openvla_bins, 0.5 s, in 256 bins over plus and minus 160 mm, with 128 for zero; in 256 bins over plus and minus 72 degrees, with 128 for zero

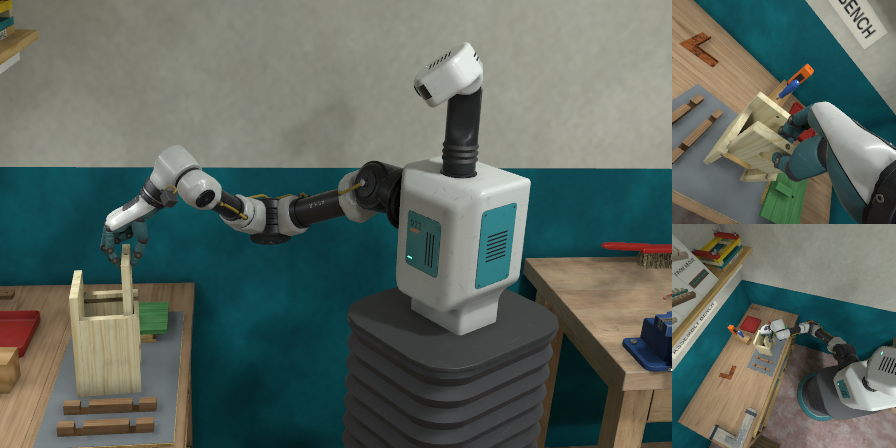R -429 74 1616, -7 92 40, -97 2 -22, 11, tips 16 34 123, 23 61 125, 7 61 125, -10 43 56, -22 42 51. Base. Camera 954, 4 -93 -36

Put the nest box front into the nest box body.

128 133 130 128 128 128 0 128 128 128 128 128 128 128 128 128 128 128 128 128 128 128 128 128 128
